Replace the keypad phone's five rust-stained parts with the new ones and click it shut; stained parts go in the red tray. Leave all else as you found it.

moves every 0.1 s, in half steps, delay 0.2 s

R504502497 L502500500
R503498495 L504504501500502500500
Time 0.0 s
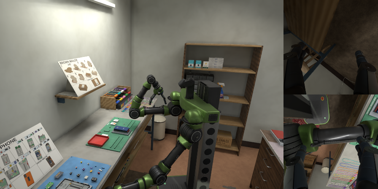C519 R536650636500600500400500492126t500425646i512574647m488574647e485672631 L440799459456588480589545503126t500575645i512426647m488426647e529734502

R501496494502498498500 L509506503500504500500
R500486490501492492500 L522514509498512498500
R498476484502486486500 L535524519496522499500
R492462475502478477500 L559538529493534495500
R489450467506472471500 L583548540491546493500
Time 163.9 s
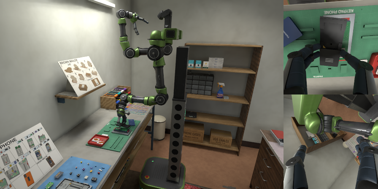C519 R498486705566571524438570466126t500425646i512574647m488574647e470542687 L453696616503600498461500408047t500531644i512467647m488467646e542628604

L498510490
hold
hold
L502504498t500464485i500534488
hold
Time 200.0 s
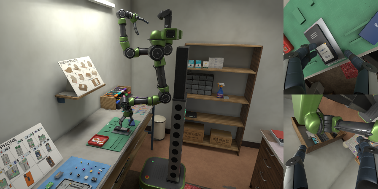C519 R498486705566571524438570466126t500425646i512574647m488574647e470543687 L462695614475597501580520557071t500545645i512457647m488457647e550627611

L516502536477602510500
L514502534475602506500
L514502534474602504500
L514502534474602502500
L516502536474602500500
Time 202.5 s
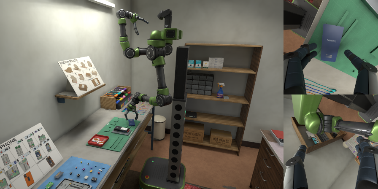C519 R498486705566571524438570466126t500425646i512574647m488574647e470543687 L475699652500600500402500482071t500545645i512456647m488456647e545625586

L502510498500502500500
hold
L502504498500500500500
hold
hold
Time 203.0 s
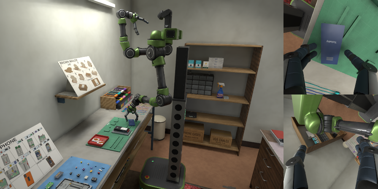C519 R498486705566571524438570466126t500425646i512574647m488574647e470543687 L475702652500600500401500486071t500545645i512456647m488456646e545625586

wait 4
L504506497
L504510497
L504516497
L502520498
L502524498
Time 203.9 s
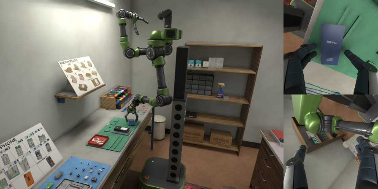C519 R498486705566571524438570466126t500425646i512574647m488574647e470543687 L475703652500600500401500486071t500545645i512456647m488456646e545625586

L502524498
L502518498
L502512498
hold
hold
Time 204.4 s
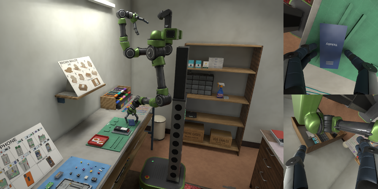C519 R498486705566571524438570466126t500425646i512574647m488574647e470543687 L475707652500600500401500486071t500545645i512456647m488456646e544625587

hold
Lt500495500i500505500m500505500
hold
Lt500495500i500505500m500505500
Lt500495500i500505500m500505500
Lt500495500i500505500m500505500
Lt500495500i500505500m500505500
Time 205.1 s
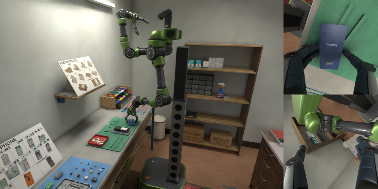C519 R498486705566571524438570466126t500425646i512574647m488574647e470543687 L475708652500600500401500486063t500540645i512461647m488461647e544625587

Lt500495500i500505500m500505500
Lt500493499i500505499m500505499
Lt500477494i500517497m500517497
Lt500464486i500528492m500528492
L504500497t500461483i500532490m500532490
L504498497t500461483i500534489m500534489
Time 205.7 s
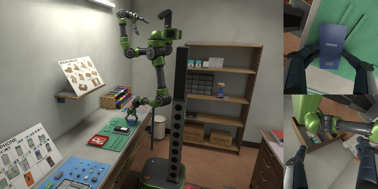C519 R498486705566571524438570466126t500425646i512574647m488574647e470543687 L475708652500600500401500486052t500534645i512465646m488465646e544625587

L504494497t500462484
L502490498
L502486498
L502486498
L502490498
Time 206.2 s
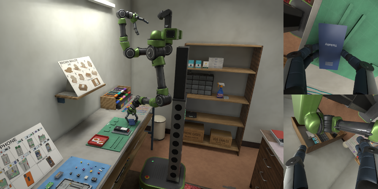C519 R498486705566571524438570466126t500425646i512574647m488574647e470543687 L475706652500600500401500486050t500533644i512465646m488465646e545625587

L502494498
hold
hold
hold
L498494488500494500500
L492486477500486500500
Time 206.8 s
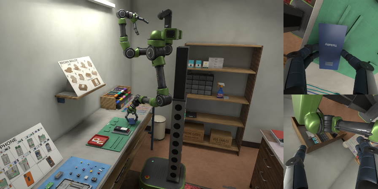C519 R498486705566571524438570466126t500425646i512574647m488574647e470543687 L475704652500600500401500486050t500533644i512465646m488465646e545625586

L481474456500468500500
L470464436498452500500
L458460413498434500500
L452464398496422503500
L446474389496416503500
